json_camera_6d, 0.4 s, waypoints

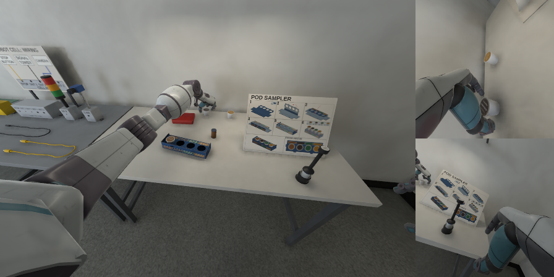R 535 184 368, 2 46 89, 28 -85 43, 49, tips 22 11 153, 22 105 155, 9 54 93. L -7 -215 1031, -13 42 90, -94 23 -24, 46, tips 21 -13 153, 21 -103 154, 9 -54 93. Base. Head 30 40. Camera 546, 0 -77 -64
{"right": {"position": [0.535, 0.184, 0.368], "rotation": [-0.959, -0.241, 0.150, 0.283, -0.855, 0.434], "gripper": 0.049, "thumb": [0.022, 0.011, 0.153], "index": [0.022, 0.105, 0.155], "middle": [0.009, 0.054, 0.093]}, "left": {"position": [-0.007, -0.215, 1.031], "rotation": [0.313, 0.878, -0.362, -0.941, 0.235, -0.245], "gripper": 0.046, "thumb": [0.021, -0.013, 0.153], "index": [0.021, -0.103, 0.154], "middle": [0.009, -0.054, 0.093]}, "base": [0.000, 0.000, 0.000], "head": [0.522, 0.698]}

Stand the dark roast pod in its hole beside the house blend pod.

{"right": {"position": [0.534, 0.185, 0.369], "rotation": [-0.960, -0.241, 0.145, 0.280, -0.854, 0.438], "gripper": 0.049, "thumb": [0.022, 0.011, 0.153], "index": [0.022, 0.105, 0.155], "middle": [0.009, 0.054, 0.093]}, "left": {"position": [-0.007, -0.215, 1.031], "rotation": [0.317, 0.877, -0.362, -0.939, 0.236, -0.250], "gripper": 0.038, "thumb": [0.021, -0.018, 0.153], "index": [0.021, -0.097, 0.154], "middle": [0.009, -0.054, 0.093]}, "base": [0.000, 0.000, 0.000], "head": [0.522, 0.698]}
